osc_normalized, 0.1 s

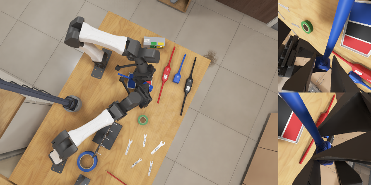R 379 239 1000, 51 68 -53, 18 52 84, 27. L 339 242 1007, 43 -48 -76, 2 85 -52, 36. Camera 402 66 1916, -5 14 -99, 94 35 0

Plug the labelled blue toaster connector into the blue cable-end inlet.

[0.001, 0.000, -0.002, 0.000, 0.000, 0.000, 0.54, 0.003, -0.002, 0.017, -0.003, -0.005, -0.003, 0.03]
